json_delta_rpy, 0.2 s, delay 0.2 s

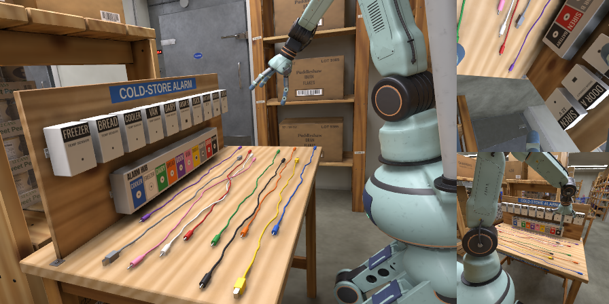R 407 -279 285, 57 0 -82, 82 0 57, 142, tips 0 -82 147, 71 41 147, -71 41 147. Base. Camera 103 909 371, 37 -89 -26, -93 -36 -8

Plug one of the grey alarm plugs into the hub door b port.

{"arm": {"position": {"x": 0.9, "y": 0.2, "z": -19.7}}}
